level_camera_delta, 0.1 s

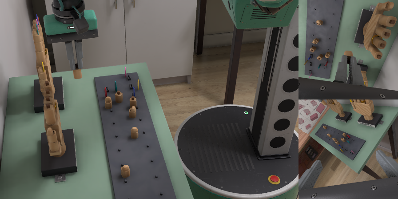R -66 526 1306, -24 55 -80, -80 36 49, 110. L -174 557 844, 0 100 0, -97 0 -25, 6. Base. Camera 787, 0 62 79, 100 0 0

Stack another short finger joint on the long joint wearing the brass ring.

R500500500 L471476470499505500494
